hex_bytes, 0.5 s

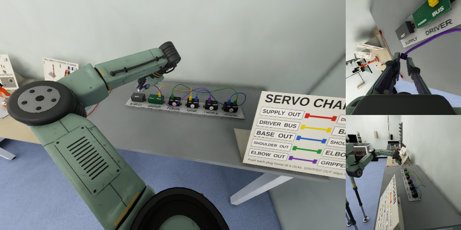R -162 326 542, -60 73 33, 54 68 -50, 16. Base. Camera 502, 0 70 72, 100 0 0

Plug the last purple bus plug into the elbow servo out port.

9509155FC6F1988523F11800800800
